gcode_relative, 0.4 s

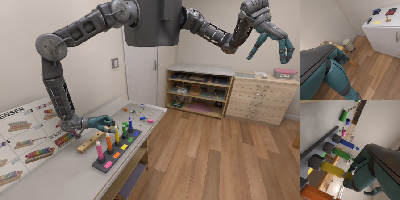R 168 -380 124, 85 49 -21, -50 87 0, 7, tips 15 31 125, 15 62 126, 7 45 63, -11 43 56. L 543 168 477, 0 0 -100, -100 0 0, 96, tips 15 12 123, 21 -106 124, 4 -106 125, -13 -107 122. Base. Camera 749 -546 570, -75 50 -43, 56 83 -1

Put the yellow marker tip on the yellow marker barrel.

T1 G91 G1 X0.4 Y-0.2 Z-0.8 A2.8 B-1.7 C-0.2 S0.0
